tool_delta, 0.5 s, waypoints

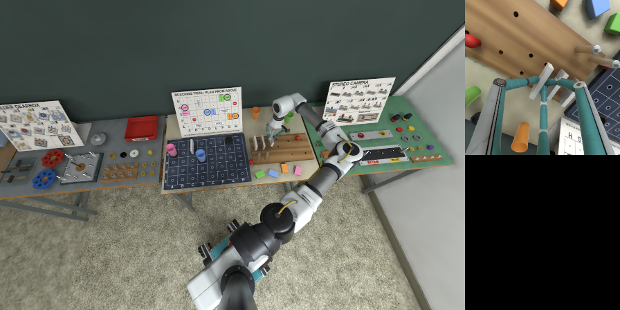R 239 947 615, 0 100 0, -99 0 -12, 7, tips 0 -14 198, 4 7 197, -5 7 197. Base. Head -36 62. Camera 1031, 0 89 46, 100 0 0

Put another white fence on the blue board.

R532591436501500465502t500501501i508499503m494500503 E501500
